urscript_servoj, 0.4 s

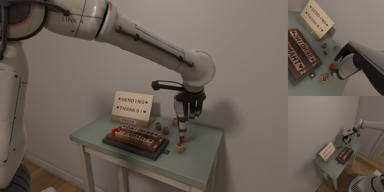R joints 12 10 105 25 58 -95, 619 2 882, 0 -1 -100, 72 70 -1, 21, tips 21 37 177, 22 97 178, 9 62 105, -14 57 94, -31 55 85. Torso joints 352. Base. Camera 115 -397 1238, 60 73 -33, 77 -64 -3
servoj([0.2147, 0.1783, 1.8324, 0.4326, 1.0199, -1.6566])
rq_move(215)
set_thumb([0.021, 0.037, 0.177])
set_index([0.022, 0.097, 0.178])
set_middle([0.009, 0.062, 0.105])
set_ring([-0.014, 0.057, 0.094])
set_little([-0.031, 0.055, 0.085])
set_torso([0.352])
set_base([0.000, 0.000, 0.0000])

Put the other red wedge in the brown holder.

servoj([0.2133, 0.1908, 1.8411, 0.4502, 0.9997, -1.6674])
rq_move(223)
set_thumb([0.021, 0.039, 0.177])
set_index([0.022, 0.094, 0.178])
set_middle([0.009, 0.062, 0.106])
set_ring([-0.015, 0.057, 0.094])
set_little([-0.030, 0.056, 0.084])
